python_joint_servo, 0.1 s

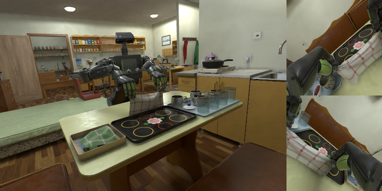R joints 73 45 -67 78 55 -44 24, 693 -263 126, 33 6 -94, 92 20 34, 0, tips 15 38 125, 20 51 126, 4 50 126, -12 47 122, -28 49 109. L joints 72 -1 -63 64 15 -70 55, 677 -63 127, 33 -2 -94, -94 7 -33, 0, tips 12 -37 124, 21 -47 124, 4 -50 125, -13 -47 122, -28 -49 109. Torso joints 290. Base. Camera 1462 -619 328, -85 47 -23, 50 87 -7
right.servo_j([1.279, 0.791, -1.172, 1.353, 0.961, -0.772, 0.422])
right.gripper.move(0.000)
right.move_thumb(0.015, 0.038, 0.125)
right.move_index(0.020, 0.051, 0.126)
right.move_middle(0.004, 0.050, 0.126)
right.move_ring(-0.012, 0.047, 0.122)
right.move_little(-0.028, 0.049, 0.109)
left.servo_j([1.252, -0.020, -1.097, 1.125, 0.270, -1.227, 0.961])
left.gripper.move(0.000)
left.move_thumb(0.012, -0.037, 0.124)
left.move_index(0.021, -0.047, 0.124)
left.move_middle(0.004, -0.050, 0.125)
left.move_ring(-0.013, -0.047, 0.122)
left.move_little(-0.028, -0.049, 0.109)
torso.move(0.290)
base.move(0.000, 0.000, 0.000)

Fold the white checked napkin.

right.servo_j([1.273, 0.798, -1.171, 1.366, 0.954, -0.771, 0.431])
right.move_thumb(0.017, 0.057, 0.118)
right.move_index(0.020, 0.041, 0.122)
right.move_middle(0.004, 0.045, 0.123)
left.servo_j([1.244, -0.016, -1.100, 1.139, 0.264, -1.232, 0.967])
left.move_thumb(0.016, -0.056, 0.117)
left.move_index(0.020, -0.038, 0.121)
left.move_middle(0.004, -0.047, 0.123)
left.move_ring(-0.013, -0.048, 0.122)
